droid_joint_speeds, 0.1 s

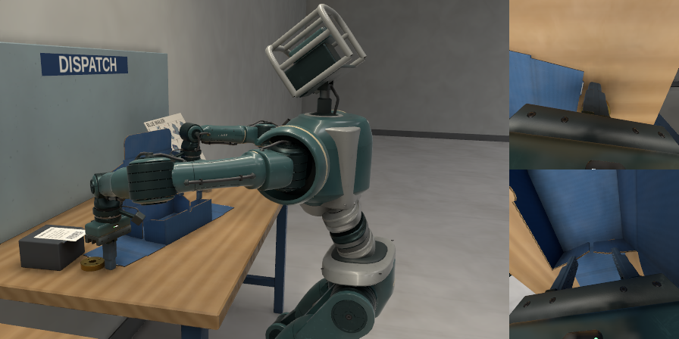R joints 83 27 -81 89 -97 95 -24, 496 -96 84, 3 1 -100, 100 -8 2, 63. L joints 94 59 -108 95 -90 75 -148, 473 331 12, 0 0 -100, 7 100 0, 0. Torso joints 317. Base. Camera -275 1167 515, 38 -90 -23, -92 -40 2

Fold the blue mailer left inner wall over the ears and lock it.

[-0.02, 0.01, -0.01, -0.01, -0.01, -0.02, -0.02, 0.42, 0.02, -0.05, 0.01, 0.05, 0.00, 0.03, 0.09, 1.00, 0.001, 0.000, 0.000, 0.00]
